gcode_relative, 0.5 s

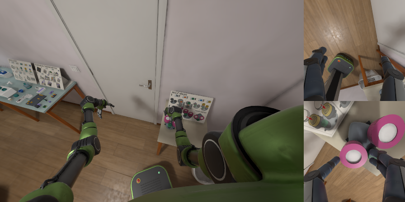R 536 -333 910, -2 -1 -100, -98 -21 2, 71, tips 0 -44 145, 12 44 147, -12 44 146. L 716 222 1031, 5 0 -100, 55 -84 3, 126, tips 0 75 145, 12 -74 147, -12 -74 147. Base. Camera 106 -23 1832, 59 -19 -79, -30 -95 0

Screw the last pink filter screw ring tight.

T1 G91 G1 X-0.2 Y0.9 Z-0.8 A0.3 B-0.1 C58.8 S70.9
T1 M100 (thumb) 0.0 -0.4 1.0
